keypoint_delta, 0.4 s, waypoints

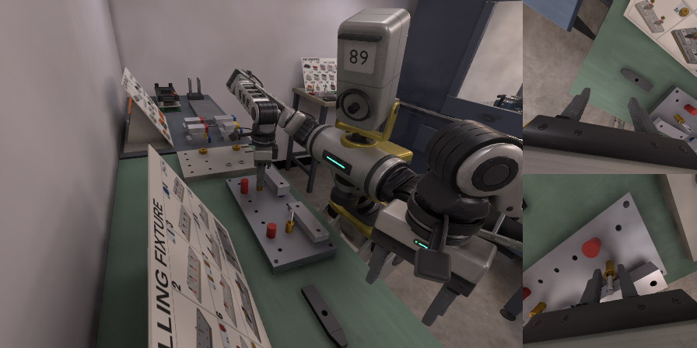R 21 407 674, 0 100 0, -4 0 100, 28. L 211 307 223, 0 100 0, -66 0 75, 68. Base. Camera 449, 3 50 87, 100 -6 0

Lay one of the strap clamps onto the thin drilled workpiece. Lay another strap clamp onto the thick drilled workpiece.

R483432490501499500499499500 L474526526498500455499501548
